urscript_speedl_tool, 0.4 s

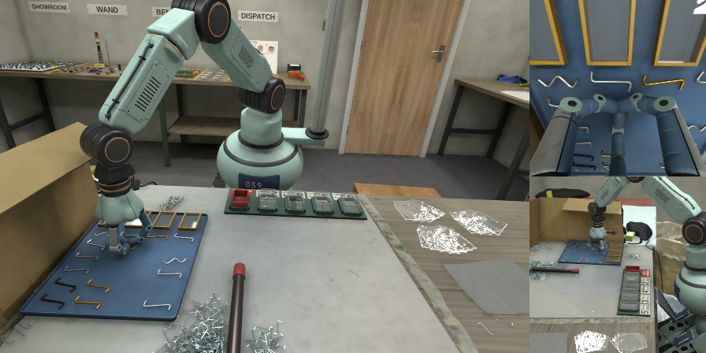R -296 484 575, 0 100 1, 86 1 -51, 1, tips 0 -7 133, 8 3 133, -9 6 133. Base. Camera 488, 2 45 89, 100 -4 0

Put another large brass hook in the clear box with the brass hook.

speedl(in_tool([0.006, 0.004, -0.028, 0.00, 0.00, -0.04]), a=5)
rq_move(255)
set_thumb([0.000, 0.005, -0.004])
set_index([-0.005, -0.004, -0.005])
set_middle([0.007, -0.003, -0.004])
set_base([0.000, 0.000, 0.000])
